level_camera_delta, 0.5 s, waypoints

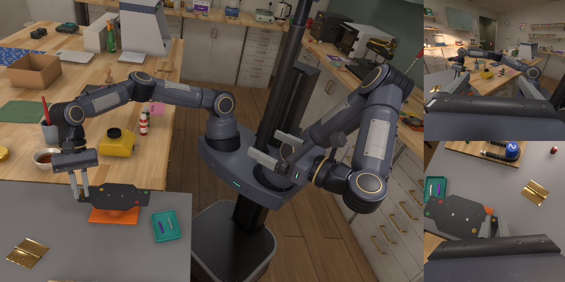R -286 614 524, 21 87 -45, -90 0 -43, 15. L 185 361 512, -74 7 67, 67 3 74, 110. Camera 702, 8 59 81, 99 -14 0

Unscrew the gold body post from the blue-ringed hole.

R503499500500605500500 L500500500500500500500
